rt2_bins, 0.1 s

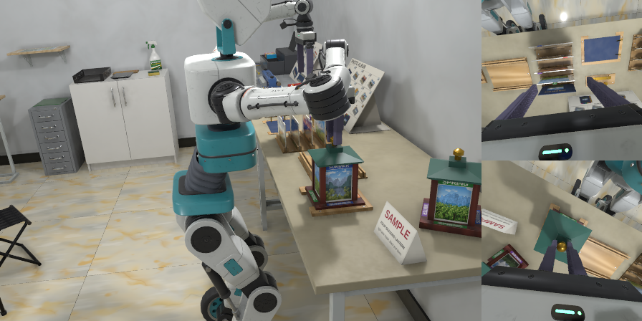R 353 -207 198, 0 0 -100, -25 97 0, 25. L 420 360 292, 0 0 -100, 0 100 0, 128. Base. Camera -44 -1366 634, 9 92 -37, 99 -13 -7

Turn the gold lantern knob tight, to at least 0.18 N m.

0 128 128 128 128 128 87 255 128 128 128 128 128 128 0 128 128 128
